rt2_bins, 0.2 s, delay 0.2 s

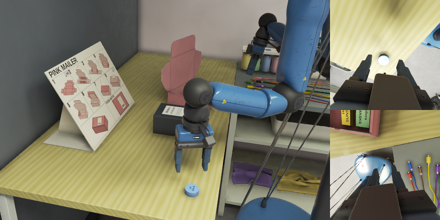R 338 -234 141, 14 17 -97, 32 -94 -12, 34. L 244 478 74, 1 -1 -100, -76 -65 0, 66. Base. Camera -101 1185 617, 48 -77 -43, -84 -54 3

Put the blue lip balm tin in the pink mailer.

0 128 128 128 128 128 128 163 127 129 128 128 128 128 75 128 128 128
